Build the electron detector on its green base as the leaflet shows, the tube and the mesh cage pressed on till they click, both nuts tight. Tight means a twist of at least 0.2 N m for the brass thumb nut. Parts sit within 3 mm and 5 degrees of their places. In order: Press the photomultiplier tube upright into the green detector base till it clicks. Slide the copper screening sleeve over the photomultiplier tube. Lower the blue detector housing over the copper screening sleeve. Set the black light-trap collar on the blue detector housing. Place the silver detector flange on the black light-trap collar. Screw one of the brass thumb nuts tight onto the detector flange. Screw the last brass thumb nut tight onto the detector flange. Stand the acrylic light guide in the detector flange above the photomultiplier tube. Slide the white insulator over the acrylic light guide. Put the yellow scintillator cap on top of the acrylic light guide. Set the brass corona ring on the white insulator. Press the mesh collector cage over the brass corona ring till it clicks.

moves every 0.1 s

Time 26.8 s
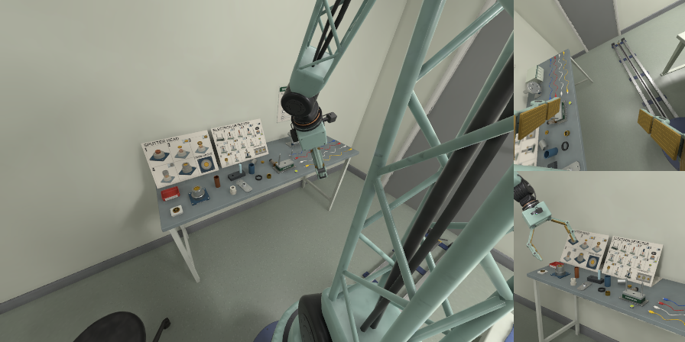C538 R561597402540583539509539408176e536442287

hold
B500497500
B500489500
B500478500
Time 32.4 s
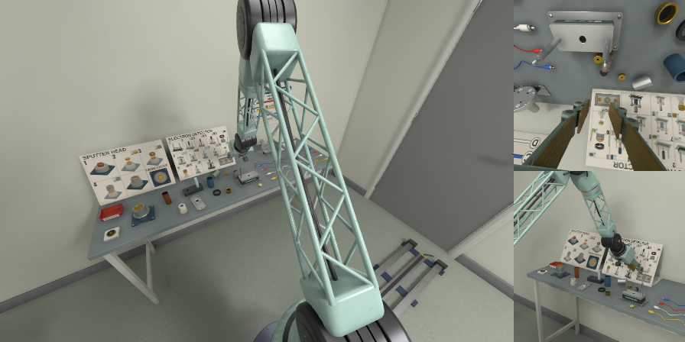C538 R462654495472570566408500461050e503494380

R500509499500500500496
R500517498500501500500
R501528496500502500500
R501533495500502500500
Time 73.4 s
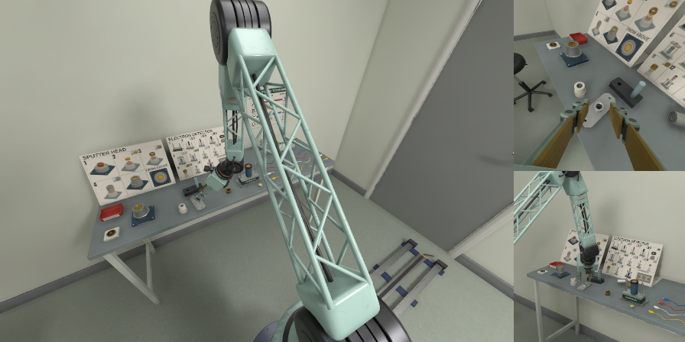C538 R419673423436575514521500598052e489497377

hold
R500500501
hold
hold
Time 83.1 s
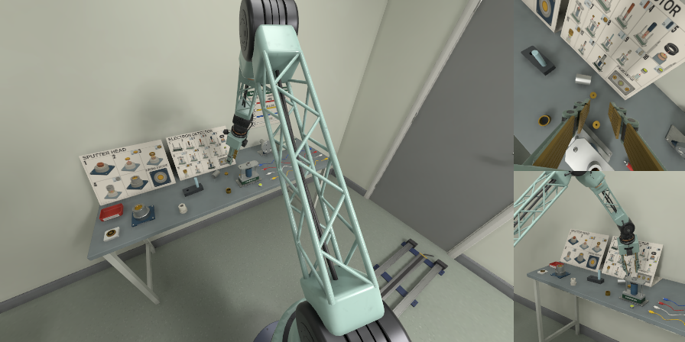C538 R456655489472592527534483593048e504497383

R483514508497461488500
R482514507497462487500
R483515507497463485500
R485517507498464484500
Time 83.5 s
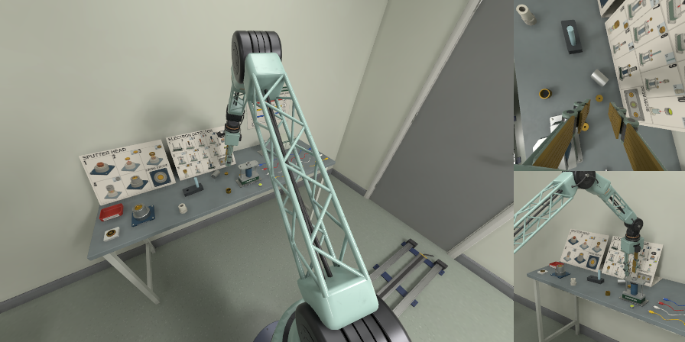C538 R449661491481598508476488596048e496511392

R485521507498467483500
R486526507498472484500
R489525505499483490500
R495520502500494495500
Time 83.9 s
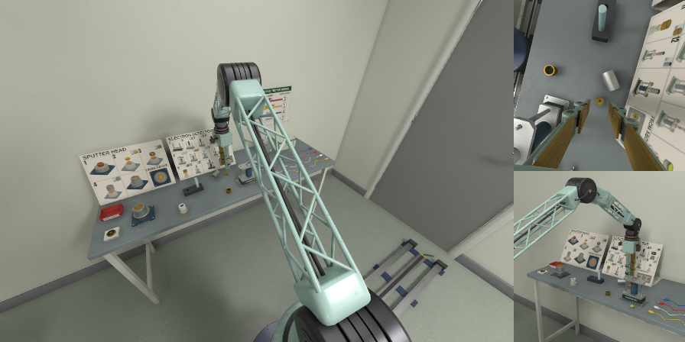C538 R444670494499600499439500579048e484529398

R500511501
hold
hold
hold
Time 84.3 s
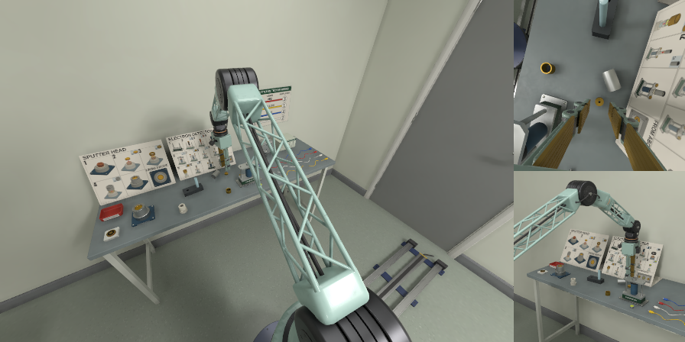C538 R443673494501600500439500579048e483531399

R500508500
R500517500
R500526500
R500528500
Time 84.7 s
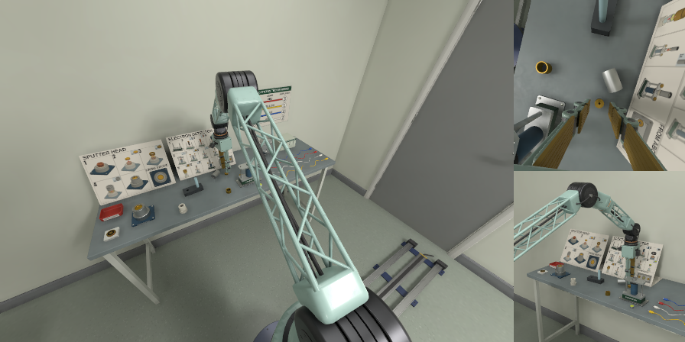C538 R443679494501600500439500579048e482534401

R500524500
R500517500
R500508500
hold
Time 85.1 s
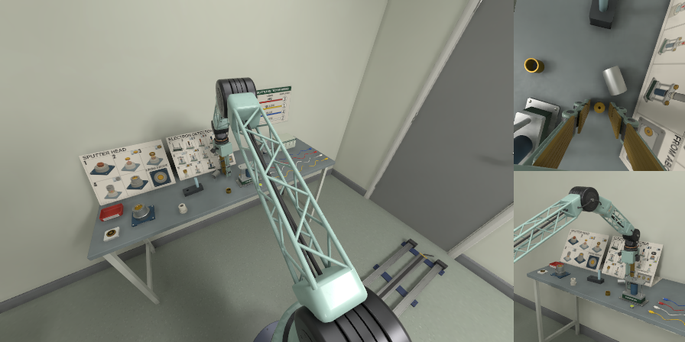C538 R443686494501600500439500579048e481538403

hold
R500499500500500501460
R500500500500500501460
R500500500500500500460
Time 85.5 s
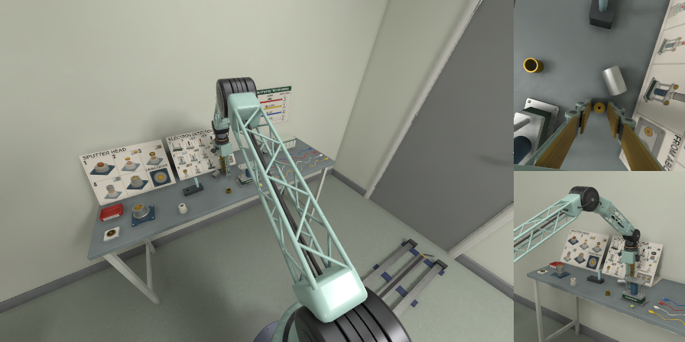C538 R443686494500600500439500579034e482538402

R500500500500500500466
hold
hold
hold
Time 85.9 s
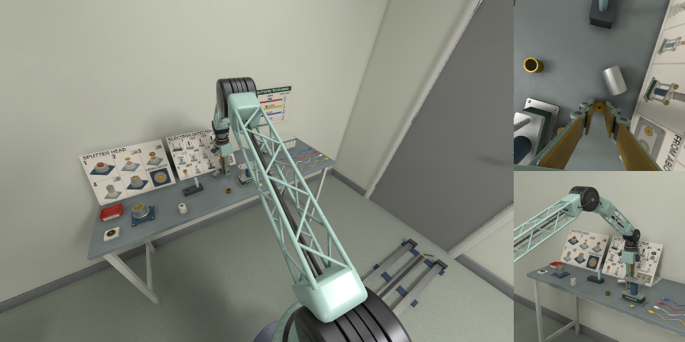C538 R444686494500600500439500579025e482538403

hold
R500490499
R500480499500498500500
R502472498501487500500
R504472498501474500500
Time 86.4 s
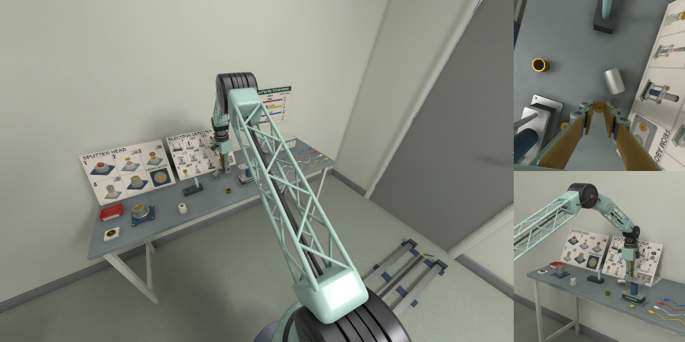C538 R444680494499600501433499574025e483533400

R505475496501465500500
R505479496500461499500
R505484496500460499500
R505485496500460499500
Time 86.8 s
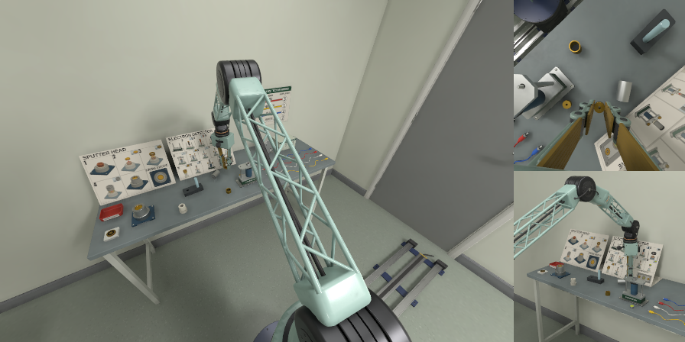C538 R446671492499600502404498529025e485525397

R506483495500460499500
R507485495500460499500
R508486494500460499500
R508486494501459499500
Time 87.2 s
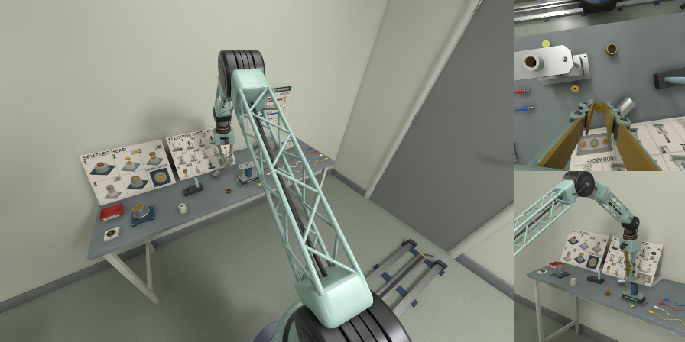C538 R449664490498600503404499471025e487519394

R508487493501459498500
R509487493500460498500
R509486492499461498500
R510488493500460498500
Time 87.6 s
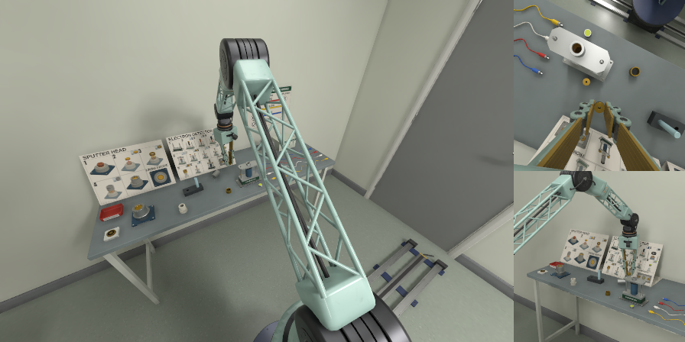C538 R452659487499600503437502422025e490512391

R510488493500460498500
R511488492500460498500
R511489492499460498500
R511488491499460499500
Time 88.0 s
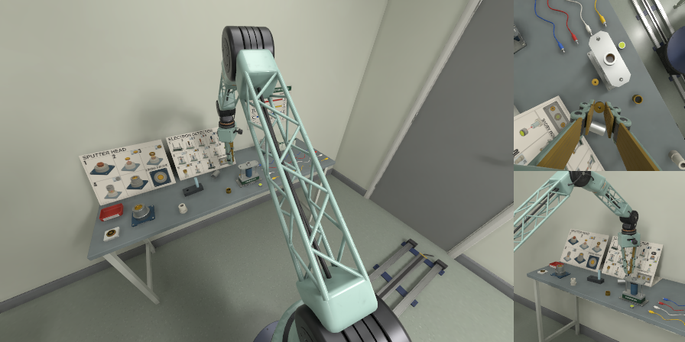C538 R457654484499600504492503400025e493507388

R511490491500460499500
R511491491500460498500
R511490491500460498500
R511490491499460498500
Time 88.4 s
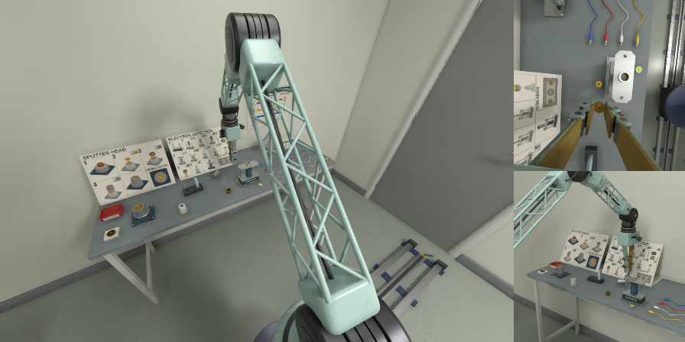C538 R461650480499600504548504413025e496501384

R512491491499460498500
R512491491500460498500
R513492490500459499500
R514492489499460499500
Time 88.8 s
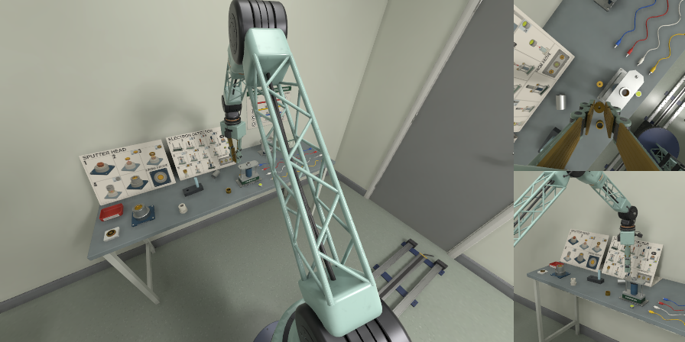C538 R466646476499600503589502455025e499496381

R516495488498465499500
R516500487497472498500
R512508491498483498500
R506512495498493499500
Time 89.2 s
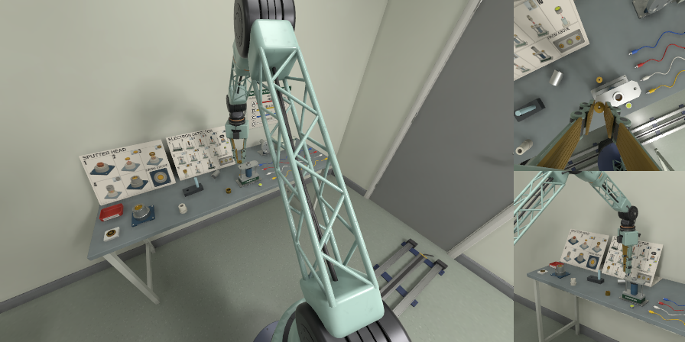C538 R472646472499600501600501495025e502493379

R502510499
hold
hold
R500502499
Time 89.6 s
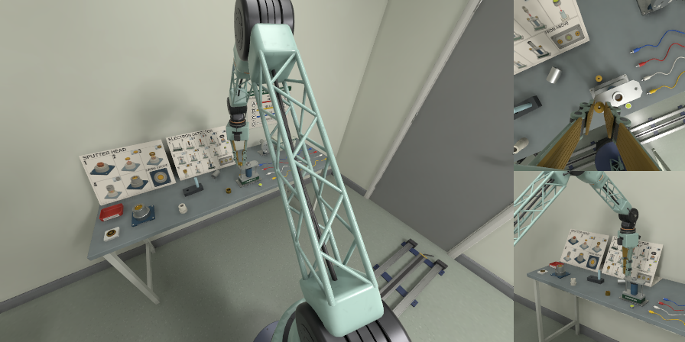C538 R473649471500600500600500496025e502495380

R500505499
R500506500
R500505500
R500504500
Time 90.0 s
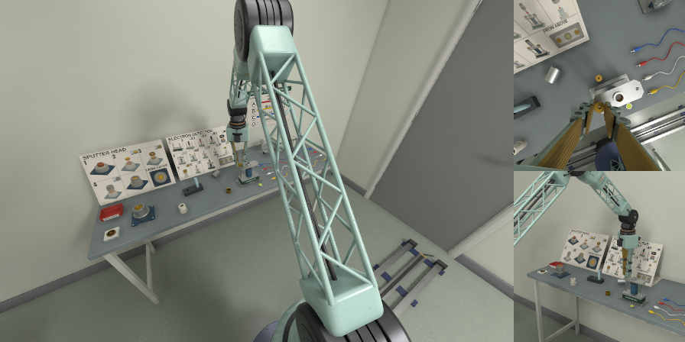C538 R473651471500600500600500496025e502496381

R500504500
hold
hold
hold
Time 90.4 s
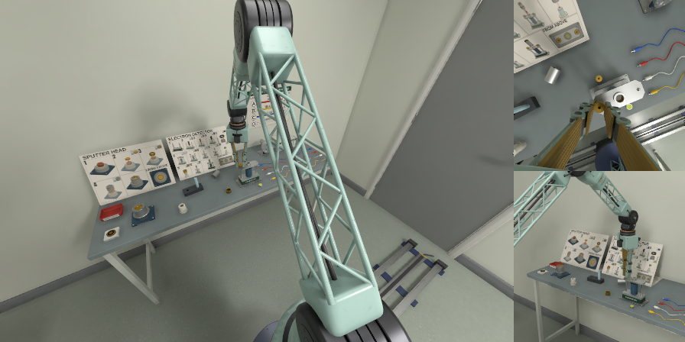C538 R473652471500600500600500496025e502496381

R500501499500517500500
R500501499500535500500
R500501499500543500500
R501501499500543500500
